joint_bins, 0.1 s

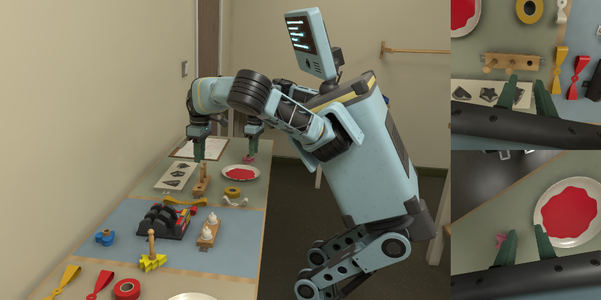R joints 129 13 -91 107 -82 88 -86, 406 10 78, 0 -1 -100, 0 100 -1, 30. L joints -11 134 41 105 118 -75 48, 494 309 134, 0 2 -100, -13 99 2, 30. Torso joints 363. Base. Camera -82 1304 575, 41 -85 -34, -90 -44 2

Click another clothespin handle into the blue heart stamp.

128 128 128 128 128 128 128 69 123 131 131 128 127 130 132 68 128 128 128 128
